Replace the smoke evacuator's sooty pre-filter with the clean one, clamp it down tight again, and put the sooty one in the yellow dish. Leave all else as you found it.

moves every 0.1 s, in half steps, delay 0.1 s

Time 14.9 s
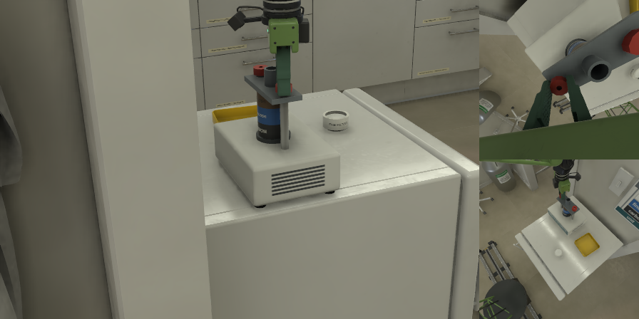C525 R517617557500600499493501600026e606502609

R501500502502468499500
hold
hold
R501500502502500499510
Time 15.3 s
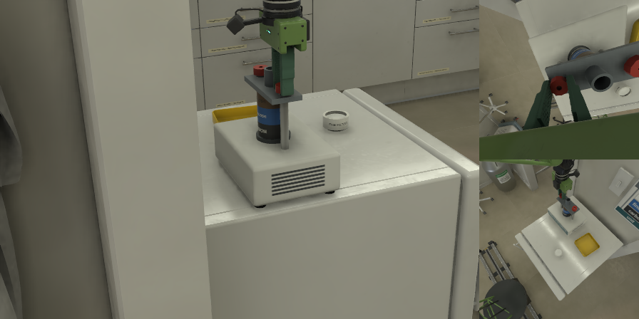C525 R517617557500600499471501596026e606503609

hold
hold
R502500499500500500500
R502500499500506500500
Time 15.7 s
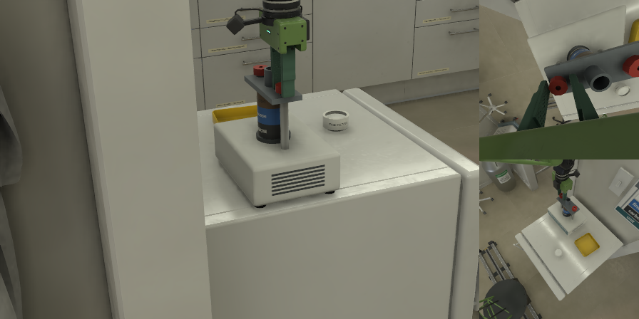C525 R517617557500600500471500596037e606503609

R500500500500534500500
R498500499500564500500
R500500500500578500500
R500500500500582500500
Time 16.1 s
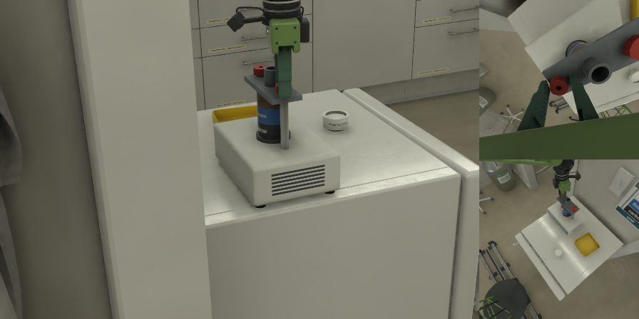C525 R517617557500600500502500600037e606503609

R500500500500582500500
R500500500500580500500
R500500500500580500500
R500500500500582500500
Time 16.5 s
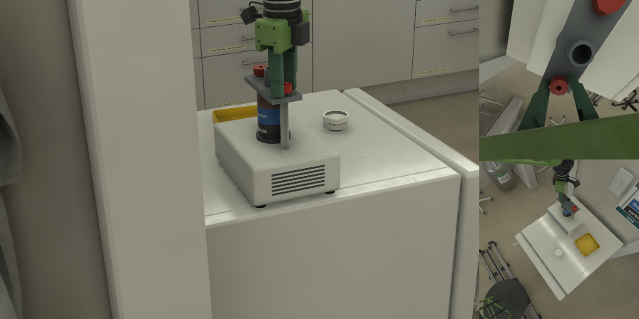C525 R517617557500600500564500577037e607502609

R500500500499582498500
R500498500499582498500
R500500500502582499500
R500502500502580499500
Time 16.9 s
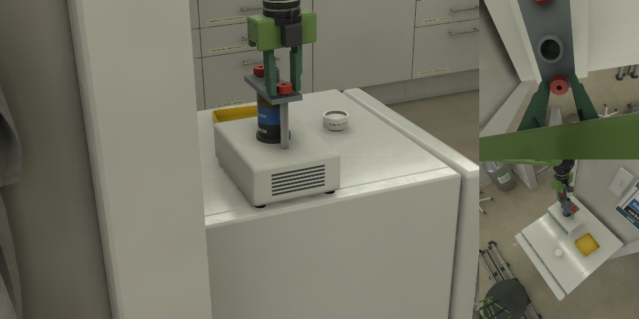C525 R517617557500600500597500526037e606503609

R500500500500580500500
R500500500500582500500
R500500500500582500500
R500500500500580500500
